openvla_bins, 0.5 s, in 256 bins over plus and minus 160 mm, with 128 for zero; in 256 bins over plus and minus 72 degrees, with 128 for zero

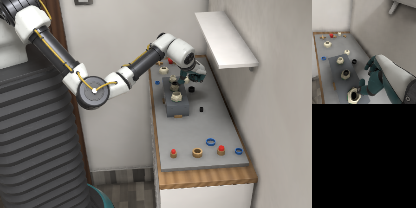R 117 -82 1375, -17 68 71, 74 -39 55, 18, tips 17 23 106, 17 69 108, 7 43 74, -10 40 66, -21 39 59. Base. Camera 796, -3 -84 -54

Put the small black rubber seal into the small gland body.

151 154 123 117 128 114 39 127 129 128 129 125 128 128 128 128 128 128 128 128 128 128 128 128 128
